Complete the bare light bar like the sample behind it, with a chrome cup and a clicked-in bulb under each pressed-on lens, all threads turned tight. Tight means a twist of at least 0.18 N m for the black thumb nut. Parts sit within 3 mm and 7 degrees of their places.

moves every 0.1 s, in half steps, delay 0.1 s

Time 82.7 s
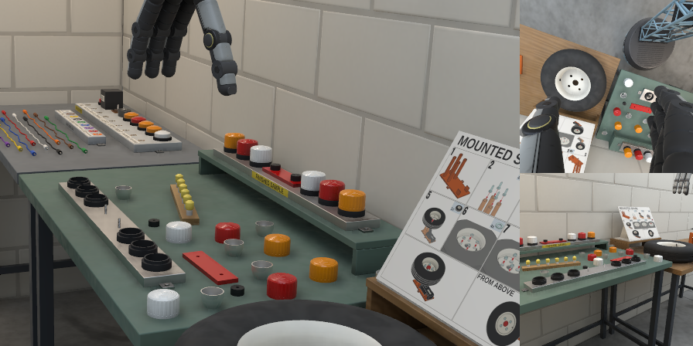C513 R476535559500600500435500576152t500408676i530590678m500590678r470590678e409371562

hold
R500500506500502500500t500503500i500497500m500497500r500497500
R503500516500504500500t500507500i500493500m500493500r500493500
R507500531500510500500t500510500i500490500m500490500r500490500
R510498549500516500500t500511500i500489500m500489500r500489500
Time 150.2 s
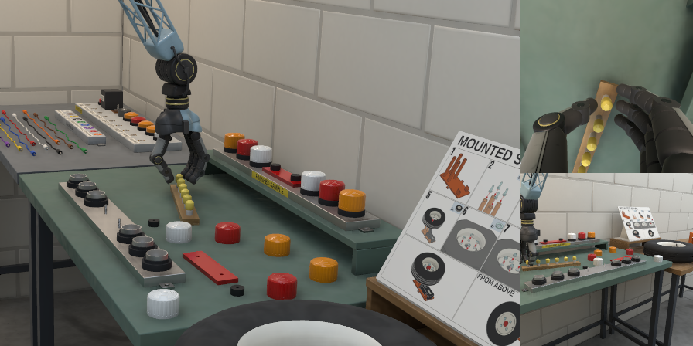C513 R452632793505600502590495543029t500474675i530524678m500526678r470526678e397471746

Rt500500502i500498501m500497501r500497501
R500498500500502500500t500504501i500496501m500495500
Rt500505500i500496500m500495500r500496500
R500500500500502500500t500506500i500495500m500494500r500494500
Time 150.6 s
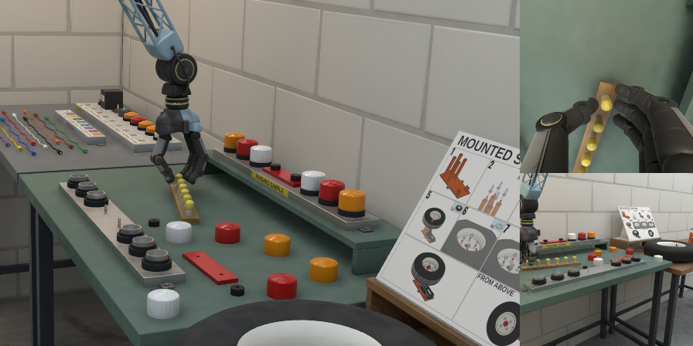C513 R452632793505600502590495543025t500475676i530522678m500523678r470523678e397471746

R500500500500504500500t500502499i500498499m500499499r500498499
R500498500t500506498i500497499m500497499r500497499
R500490500t500509496i500496498m500496498r500496498
R500478500t500511496i500495498m500494498r500495498
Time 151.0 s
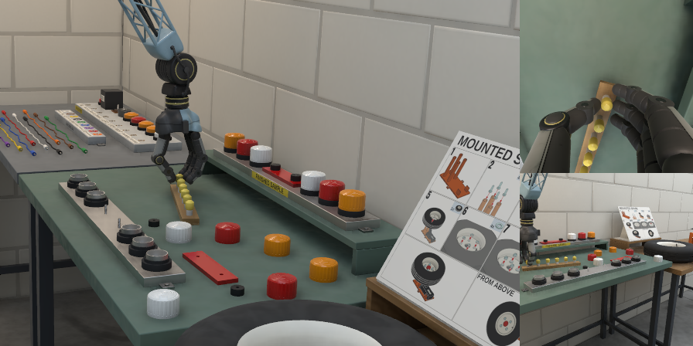C513 R452632793505600502591495541018t500479676i530518678m500520678r470519678e397471746

R496460499m500493498r500496499
R487444496t500507498m500492498
R464434493i500498500m500490497
R441436488m500489497r500499500e455420509
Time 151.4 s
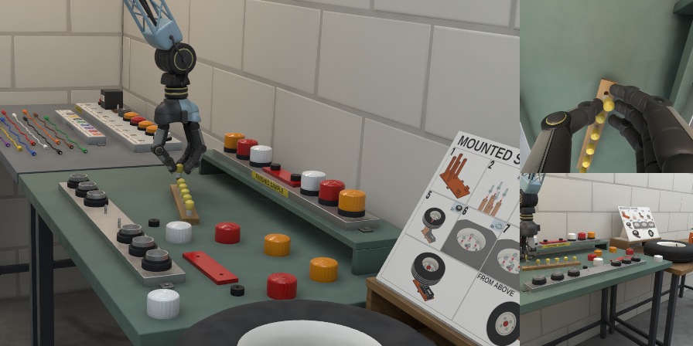C513 R451624793505600502591495541015t500484674i530514676m500522678r470514676e395462746

R417450483e445428510
R403466480498498499500t500507498i500499500r500499500e439438508
R396482478e441452507
R396490478499498502500e439462506
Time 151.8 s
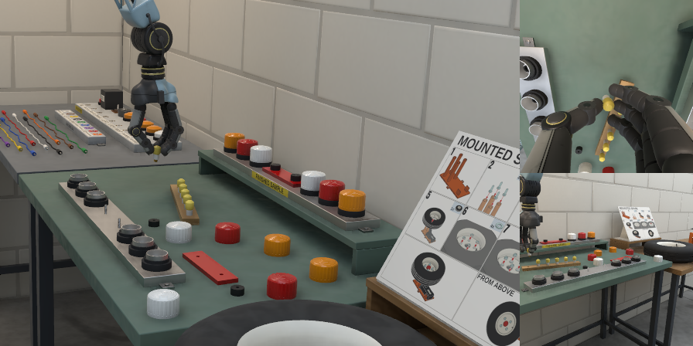C513 R434613789505600503591494541015t500483675i530512676m500521678r470514676e385446748

R394498477t500506498e439472506
R394500477t500505498m500491497e442478505
R400502479498498499500t500504499i500501501m500492498r500501501e444482504
R409502482t500503499e447484502
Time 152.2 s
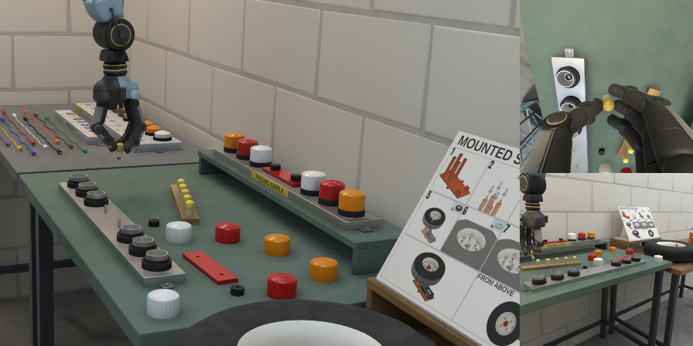C513 R408612784505600503590495542015t500483675i530512676m500521679r470513676e369437749

R419504483t500502499e453490502
R433508485499500502500t500501499i500501500m500493498r500501500e464496501
R452516491i500502500m500494498r500502500
R473522494t500501500i500502501
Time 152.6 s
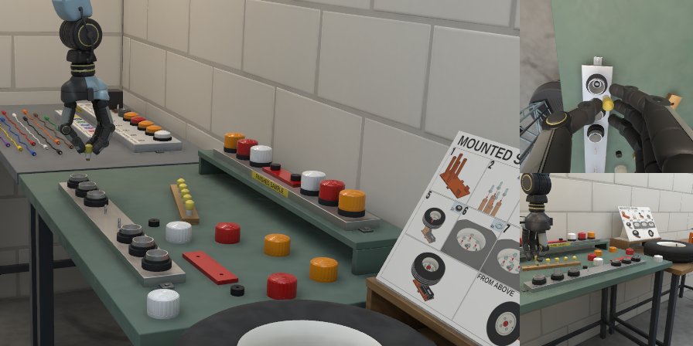C513 R393613781505600502590495543016t500482675i530513677m500521679r470514677e362436749

R489522496t500503500m500493498
R496516499t500506499i500499500m500492498r500499500
R500508500t500508497i500497499m500492497r500498499
Rt500506497i500498499m500494498r500498500
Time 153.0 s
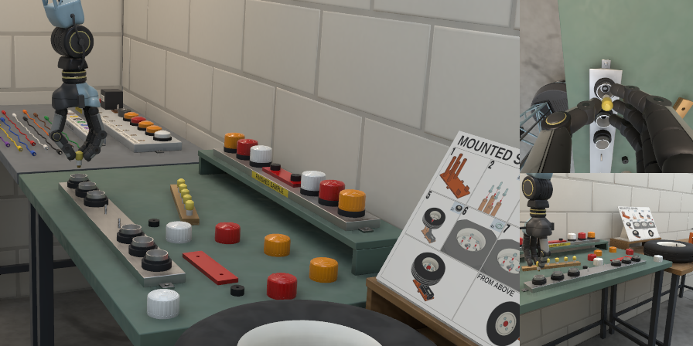C513 R389617780504600502590495543016t500481676i530515678m500520678r470516677e361439750

Rt500504498r500499500
Rt500502499i500501500m500494498r500501500
Rt500502500i500501501r500501501
hold
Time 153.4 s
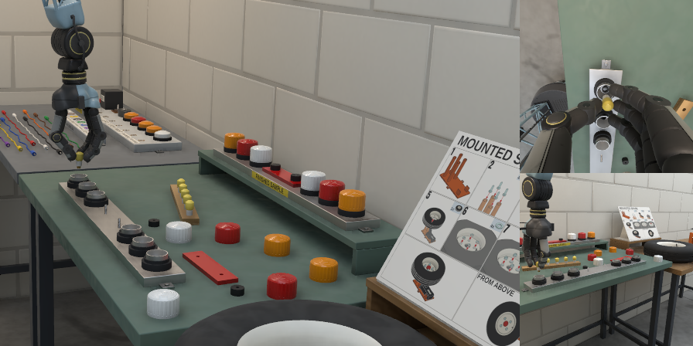C513 R389617780504600502590495543016t500482676i530513677m500521679r470515677e361439750

Rt500504499m500492498
Rt500503499m500494498
R501500498t500502499i500501500m500495499
R499508497503500499500m500496499r500501500
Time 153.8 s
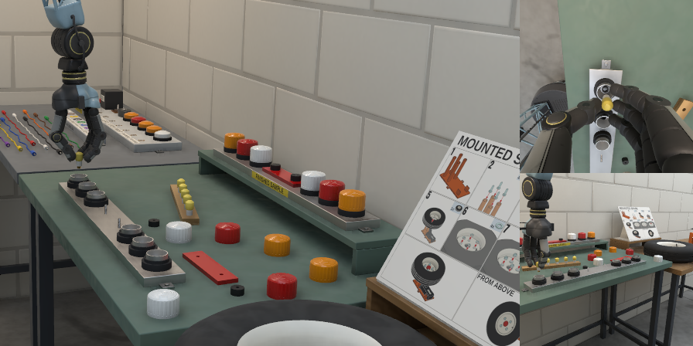C513 R389617780504600502590495543016t500481676i530514678m500520678r470516678e361439750

R499516497503500497500
R499528497504500495500
R498534499504500493500
R499534497t500502499m500497499
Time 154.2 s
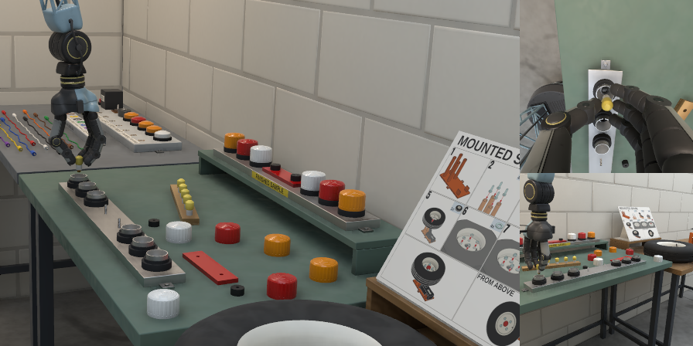C513 R389621780507600504590492543016t500480676i530515678m500520679r470516678e362442750

R498526499
R501520498
R501512498m500495499
R500504500t500503499r500499500
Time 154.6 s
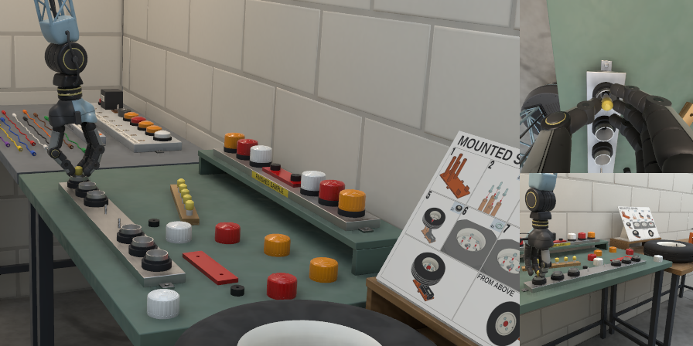C513 R389627779509600505590490543016t500481676i530515678m500520679r470517678e362448751

Rt500504499i500499500m500494498
hold
Rm500495498
Rt500503500m500496499
Rt500501500m500499500
R500502500500502500500t500499500i500501500m500500501r500501500
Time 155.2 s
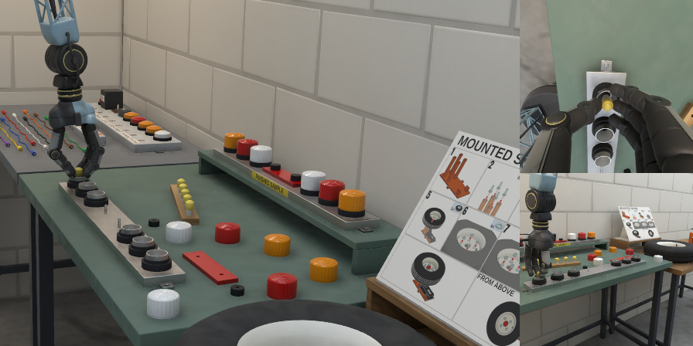C513 R389627780509600505590490543016t500481676i530514678m500520679r470516678e362448751

Rm500501500
R500502500502502501500t500498500i500502500r500502500
R500502500502504501500t500498500i500502500m500501499r500502500
Rt500495500i500504500m500503499r500504500
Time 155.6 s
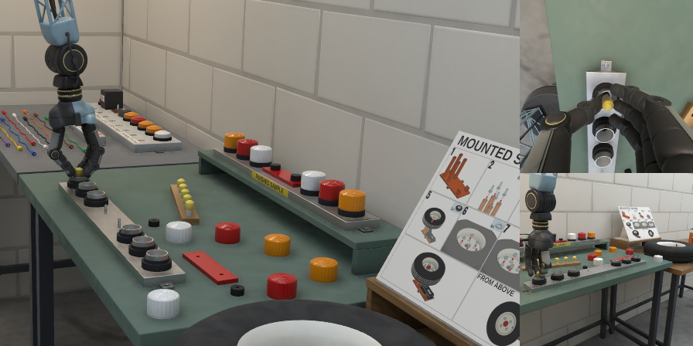C513 R389628780508600505590490542018t500481676i530515678m500522679r470517678e363448751

R500496500t500492500i500508500m500506499r500506500
R500492500t500491500r500506500
R502488501497500503500t500495500m500502500
R502486501496498505500t500499500m500498500
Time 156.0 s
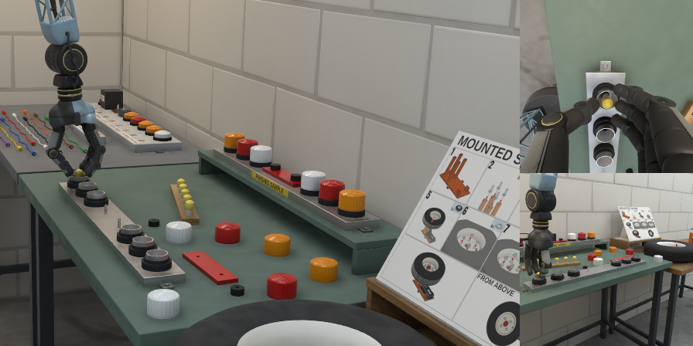C513 R389627780508600505591490541028t500474676i530521678m500526678r470522678e363447751

R503486503495496509500i500501500
R504486501495496511500
R506488502495498509500
R502492501496498505500
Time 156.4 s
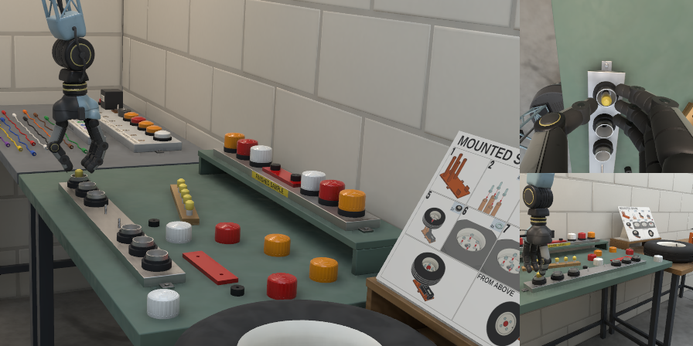C513 R389624780502600502590498543028t500473676i530523678m500524678r470524678e366445751

hold
hold
hold
R503500499500502500500t500501500i500499500m500499500r500499500
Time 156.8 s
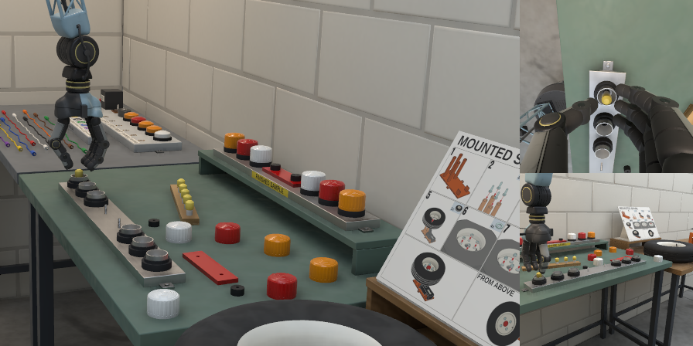C513 R389623780500600500590500544028t500473676i530524678m500524678r470524678e365445751

Rt500504500i500496500m500495500r500496500
R500500500500502500500
R500500500500502500500t500504500i500496500m500495500r500496500
R500500500500504500500t500504500i500496500m500495500r500496500
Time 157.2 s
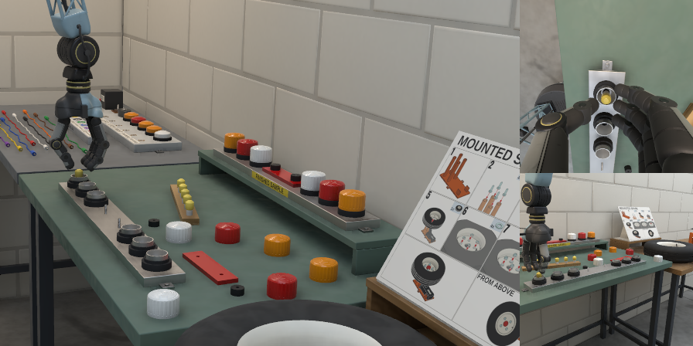C513 R390623780500600500591500542021t500476675i530520678m500520678r470521678e365445751

Rt500504500i500496500m500495500r500496500
R498502499500498500500t500504500i500496500m500495500r500496500
R498506499500494500500t500504500i500496500m500495500r500495500
R500510500t500504500i500496500m500495500
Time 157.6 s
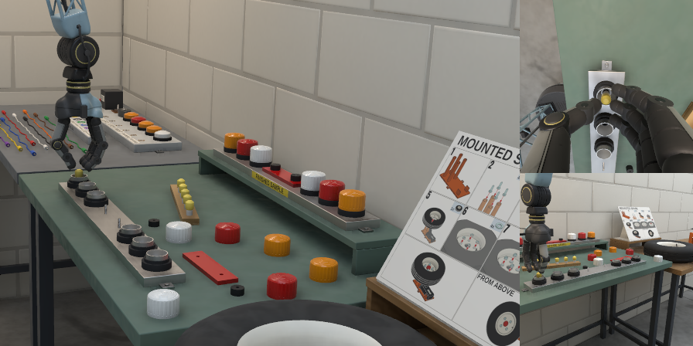C513 R389623780500600500591500541012t500480675i530517678m500516678r470517678e365445751

R501514498500498500500t500504500i500496500m500495500r500495500
R501516498t500504500i500496500m500495500r500495500
R500518500t500504500i500496500m500501500r500495500
R498522499t500499500i500496500r500495500
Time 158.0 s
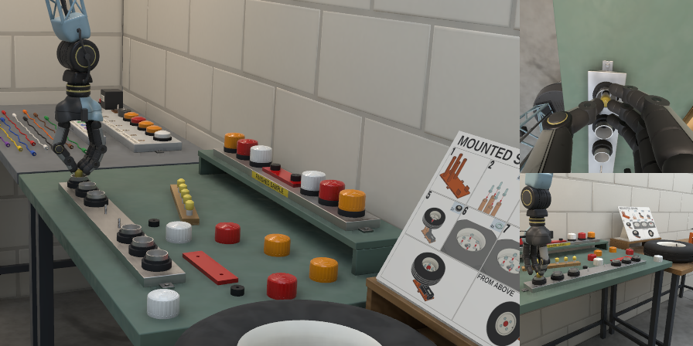C513 R390626780500600500590499544005t500484676i530512678m500512678r470511678e366447751

R499528497i500495500
R499528497t500503499i500499499m500497500r500499499
R499524497t500504499
R499516497
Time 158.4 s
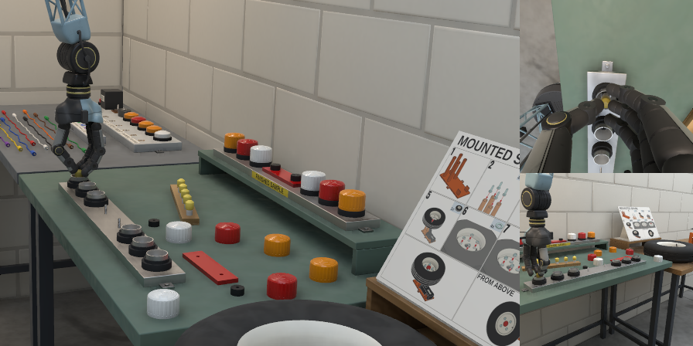C513 R390626780500600501590499544006t500484675i530508678m500513676r470507678e366448751

R499508497
R499502497
R499496497
R499496497m500496499
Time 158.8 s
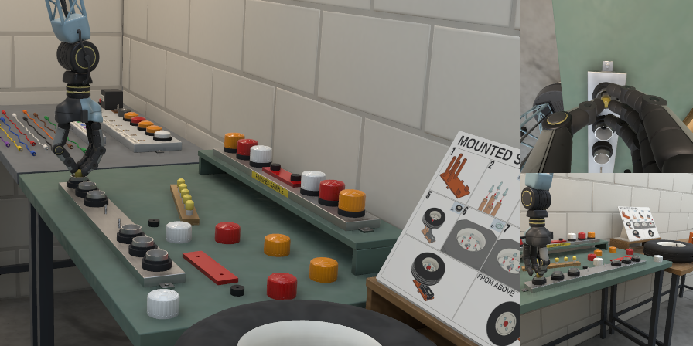C513 R390626780500600500590500544005t500485675i530509677m500513678r470508677e366447751

Rm500495499
R500500500t500501500
hold
R500498500m500496499
R500490500m500499500
R501482498t500500499m500501500
